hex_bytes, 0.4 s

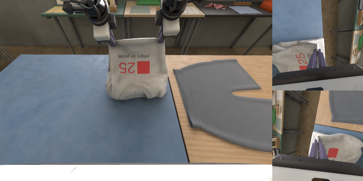R 116 248 492, 3 82 57, 5 57 -82, 6. L -112 261 486, 3 82 57, -5 -57 82, 7. Base. Head 0 53. Camera 483, 0 80 60, 100 0 0

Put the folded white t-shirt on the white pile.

7EB79FA818147D37FBF5E817853A587E98297ECF4F800800800800800
